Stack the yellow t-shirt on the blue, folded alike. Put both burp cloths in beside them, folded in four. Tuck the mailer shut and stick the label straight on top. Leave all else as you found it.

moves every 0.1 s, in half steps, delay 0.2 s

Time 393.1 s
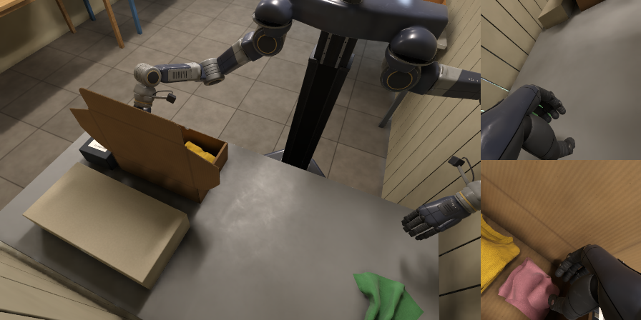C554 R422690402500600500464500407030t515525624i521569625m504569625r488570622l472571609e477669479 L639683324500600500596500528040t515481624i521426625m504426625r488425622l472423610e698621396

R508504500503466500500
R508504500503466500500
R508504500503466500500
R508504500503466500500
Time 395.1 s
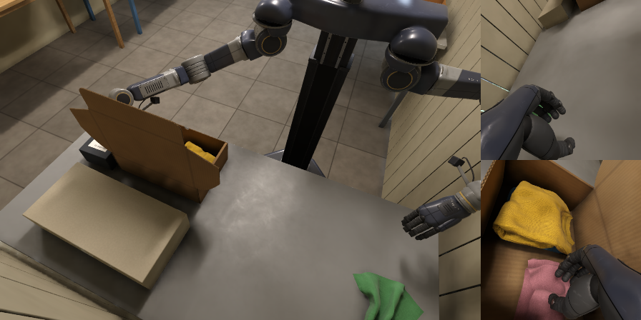C554 R426705398492599510562512422028t515525624i521568625m504568625r488569622l472571609e466656463 L639683324500600500596500528040t515481624i521426625m504426625r488425622l472423610e698621396

R500520503
R500512503
hold
R501500501
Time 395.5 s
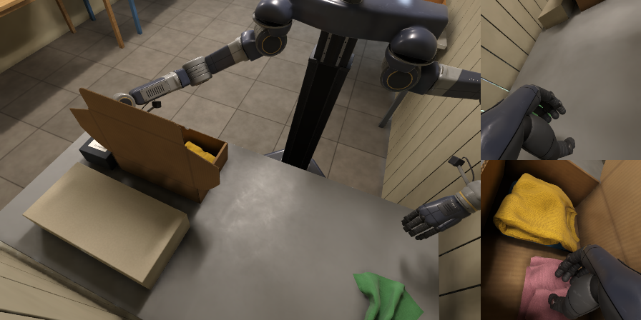C554 R426709398492599509561512422028t515525624i521568625m504568625r488569622l472571609e466657463 L639683324500600500596500528040t515481624i521426625m504426625r488425622l472423610e698621396

hold
Rt500496500i500504500m500505500r500505500l500505500
R499500504499500499500t500487500i500513500m500515500r500514500l500512500
R497500506t500484500i500516500m500522500r500518500l501514500
R496500507499500499500m500520500r500519499l501509500
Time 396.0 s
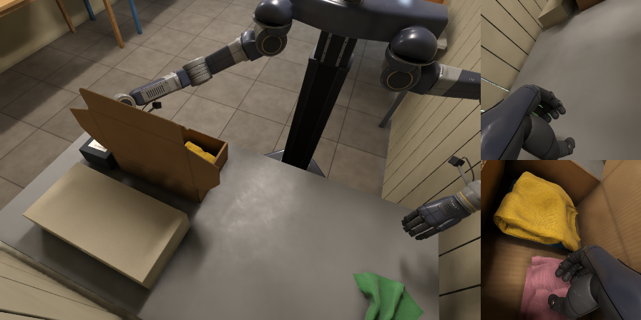C554 R426710398493599509561511422044t515518625i521577626m504577625r488578622l472580609e466657463 L639684324500600500596500528040t515481624i521426625m504426625r488425622l472423610e698621396

R496500507499500499500m500514499r500514499
R497500506499500499500r500508499l500502500
R497500506499500499500m500503500r500503499l500502500
R496500507497500497500m500500501r500499500
